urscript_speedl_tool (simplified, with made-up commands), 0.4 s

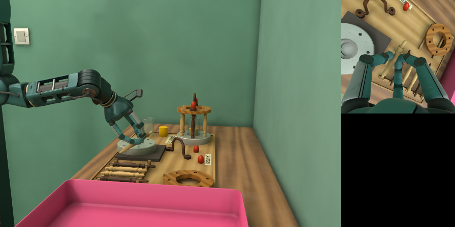R -100 287 959, 56 83 2, -5 5 -100, 6, tips 0 -21 152, 5 3 151, -6 3 151. Base. Camera 387, 0 21 98, 100 -1 0

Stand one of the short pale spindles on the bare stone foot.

speedl(in_tool([0.041, -0.063, -0.045, 0.11, 0.72, -0.11]), a=5)
rq_move(216)
set_thumb([0.000, 0.000, 0.000])
set_index([0.000, 0.000, 0.000])
set_middle([0.000, 0.000, -0.002])
set_base([0.000, 0.000, 0.000])
